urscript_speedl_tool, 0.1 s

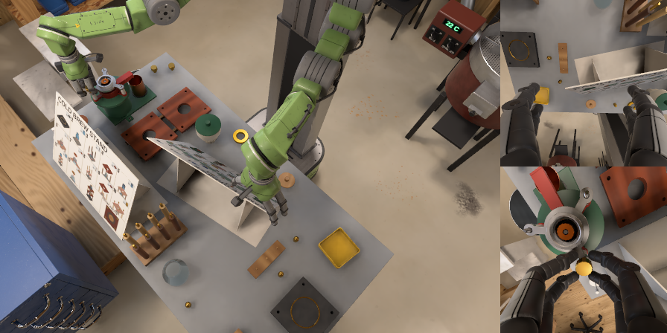R -526 1008 769, 0 100 0, 31 0 -95, 14, tips 19 -15 147, 18 15 147, -18 15 147, -18 -15 146. L 45 875 325, 0 100 0, -70 0 72, 126, tips 18 74 147, 18 -74 147, -18 -74 147, -18 74 147. Base. Camera 1188, 2 90 43, 100 -3 0

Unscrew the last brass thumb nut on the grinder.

speedl(in_tool([0.000, 0.000, 0.000, 0.00, 0.00, 2.19]), a=5) # right
rq_move(227) # right
set_thumb([0.000, 0.000, 0.000]) # right
set_index([0.000, 0.000, 0.000]) # right
set_middle([0.000, 0.000, 0.000]) # right
set_ring([0.000, 0.000, 0.000]) # right
speedl(in_tool([0.000, 0.000, 0.000, 0.00, 0.00, 0.00]), a=5) # left
rq_move(0) # left
set_thumb([0.000, 0.000, 0.000]) # left
set_index([0.000, 0.000, 0.000]) # left
set_middle([0.000, 0.000, 0.000]) # left
set_ring([0.000, 0.000, 0.000]) # left
set_base([0.000, 0.000, 0.00])
